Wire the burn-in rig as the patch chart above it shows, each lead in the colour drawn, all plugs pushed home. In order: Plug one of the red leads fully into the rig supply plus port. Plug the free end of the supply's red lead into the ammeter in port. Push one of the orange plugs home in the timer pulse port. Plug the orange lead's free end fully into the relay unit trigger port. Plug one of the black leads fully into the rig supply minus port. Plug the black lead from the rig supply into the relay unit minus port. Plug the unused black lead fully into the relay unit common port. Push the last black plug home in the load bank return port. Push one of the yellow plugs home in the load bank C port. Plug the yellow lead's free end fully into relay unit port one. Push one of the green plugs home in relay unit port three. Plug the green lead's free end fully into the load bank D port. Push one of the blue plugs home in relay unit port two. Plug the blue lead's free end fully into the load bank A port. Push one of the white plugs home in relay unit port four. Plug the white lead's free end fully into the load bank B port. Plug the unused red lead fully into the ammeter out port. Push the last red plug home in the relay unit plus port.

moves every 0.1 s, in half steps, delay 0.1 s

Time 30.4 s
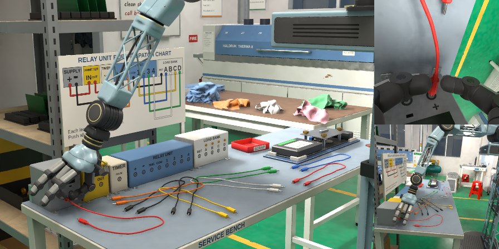C512 R410630602455589491444464426011t500481658i530603672m500516661r470604672e504472610

Ri500514490r500513490
Ri500510492r500510493
Ri500506495r500506495
R501500498499498502500i500503497r500503498
R502502496499494502500
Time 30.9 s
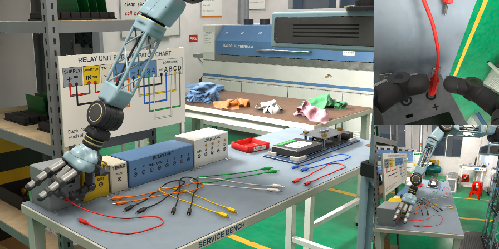C512 R410630602455589490444464425016t500479658i530623659m500519660r470623658e504472611

R502506495499494502500i500501499r500501499
R502508496499494502500i500504496
R502506496i500504496
R501502498
hold
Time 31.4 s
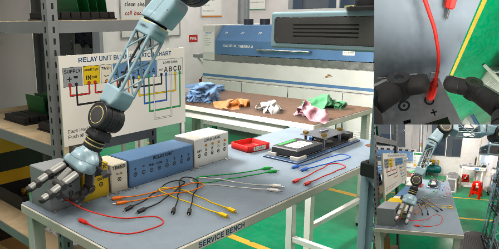C512 R411632601454588488448463423016t500479658i530622659m500519660r470624657e506475614

Rt500502500i500503497m500499500
Rt500505500i500503497m500495500
hold
Rt500504500m500495500
Rt500504500m500495500
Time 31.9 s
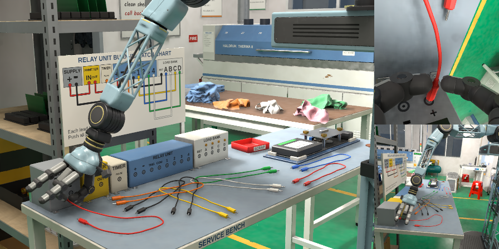C512 R411632600454588488448462423008t500483658i530621660m500515660r470625657e506475614

Rt500498500m500495500
Rm500495500
Rt500503498i500503498m500495497r500498502
Ri500501499r500495504
Rt500506498m500496497r500494505
